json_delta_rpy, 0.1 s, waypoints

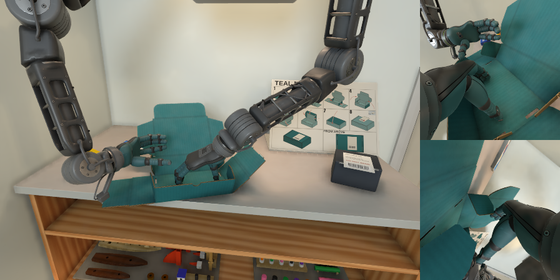R 125 -199 96, -40 91 -8, -92 -40 2, 96, tips 15 -13 123, 21 104 125, 4 107 125, -12 107 122. L 129 -97 18, -22 -7 -97, -20 98 -2, 93, tips 15 7 124, 21 -101 126, 5 -101 124, -13 -101 121. Base. Camera 738 14 387, -92 -12 -36, -14 99 2

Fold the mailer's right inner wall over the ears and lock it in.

{"right": {"position": {"x": -5.1, "y": -10.0, "z": -10.5}, "rotation": {"roll": 2.4, "pitch": -4.4, "yaw": 1.4}, "thumb": {"thumb_x": 0.5, "thumb_y": -0.4, "thumb_z": 0.0}, "index": {"index_x": 0.0, "index_y": 1.9, "index_z": -0.1}, "middle": {"middle_x": 0.1, "middle_y": -0.4, "middle_z": 0.3}, "ring": {"ring_x": 0.1, "ring_y": -0.9, "ring_z": 0.1}}, "left": {"position": {"x": -3.0, "y": 5.1, "z": -9.0}, "rotation": {"roll": 2.3, "pitch": 1.1, "yaw": -0.1}, "thumb": {"thumb_x": 0.1, "thumb_y": -0.1, "thumb_z": 0.0}, "index": {"index_x": -0.1, "index_y": 0.0, "index_z": 0.0}, "middle": {"middle_x": -2.1, "middle_y": 1.5, "middle_z": 1.9}, "ring": {"ring_x": -1.1, "ring_y": 0.4, "ring_z": 0.2}}, "base": {"forward": 0.0, "left": 0.3, "turn_left": 0.0}}
